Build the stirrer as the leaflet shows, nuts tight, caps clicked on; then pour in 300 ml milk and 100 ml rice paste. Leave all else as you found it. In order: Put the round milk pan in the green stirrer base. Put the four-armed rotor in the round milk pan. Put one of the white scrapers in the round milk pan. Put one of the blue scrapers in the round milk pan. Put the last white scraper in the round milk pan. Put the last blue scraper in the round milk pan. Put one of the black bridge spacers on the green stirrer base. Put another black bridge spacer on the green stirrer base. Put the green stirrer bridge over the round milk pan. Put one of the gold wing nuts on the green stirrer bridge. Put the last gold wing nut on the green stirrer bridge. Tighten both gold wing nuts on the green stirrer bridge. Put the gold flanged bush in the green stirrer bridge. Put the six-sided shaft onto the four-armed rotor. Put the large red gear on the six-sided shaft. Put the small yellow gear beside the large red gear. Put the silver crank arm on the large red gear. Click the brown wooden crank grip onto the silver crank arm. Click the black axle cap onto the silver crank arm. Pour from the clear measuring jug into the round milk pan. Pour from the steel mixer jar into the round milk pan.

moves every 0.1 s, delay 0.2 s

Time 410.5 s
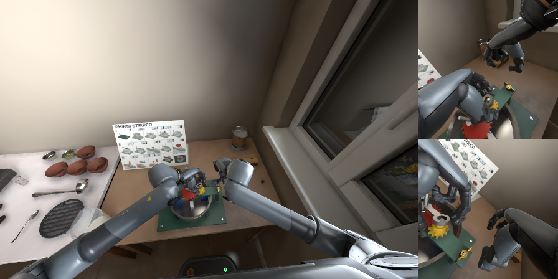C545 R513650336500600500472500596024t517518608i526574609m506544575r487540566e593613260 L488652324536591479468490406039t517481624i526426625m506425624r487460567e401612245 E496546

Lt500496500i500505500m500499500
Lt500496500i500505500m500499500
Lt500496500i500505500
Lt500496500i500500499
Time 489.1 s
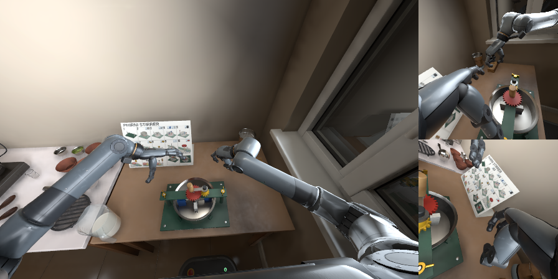C545 R515650354500600500430500572015t517525607i526569609m506544575r487540567e595603279 L454633332531589467427500431096t517536607i532370606m506369607r480369604e384595249 E496546

B527502574
B528502575
B528502572
R499500500 B526502568
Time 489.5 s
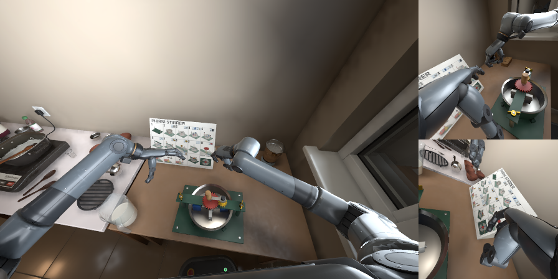C545 R515650353500600500430500572015t517525607i526569609m506544575r487540567e595603279 L453633331532589466427500431096t517536607i532370606m506369607r480369604e385595248 E496546

B523502561
B520501551
R501499498500500500500 B516501539
B510501526
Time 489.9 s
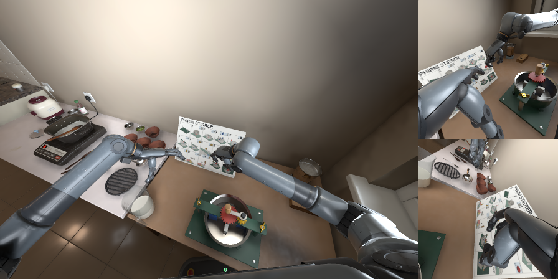C545 R515651353500600500430500572015t517525607i526569609m506544575r487540567e597603274 L454633331532589466427500431096t517536607i532370606m506369607r480369604e386595249 E496546

R502499499 L502499499 B505500513
R503499499 L502499499
L502499499
hold
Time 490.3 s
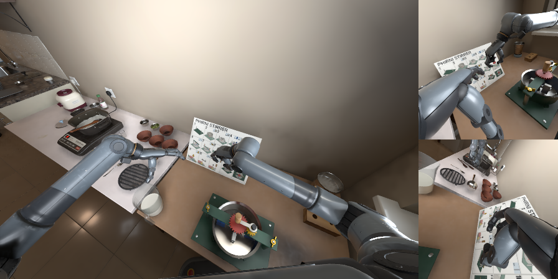C545 R515651353500600500430500572015t517525607i526569609m506544575r487540567e598603275 L454633331532589466427500431096t517536607i532370606m506369607r480369604e386595250 E496546

hold
R499500500
hold
hold
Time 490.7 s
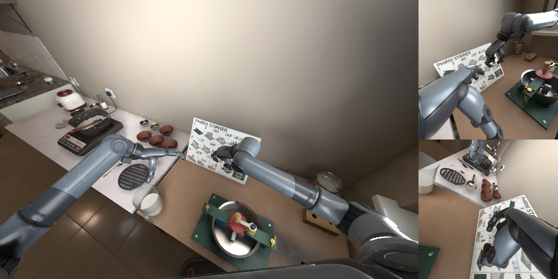C545 R515650354500600500430500572015t517525607i526569609m506544575r487540567e597603275 L454633332532589466427500431096t517536607i532370606m506369607r480369604e386595250 E496546

hold
L497502499499498499500
L491505498498496497500
L483510495496493495500
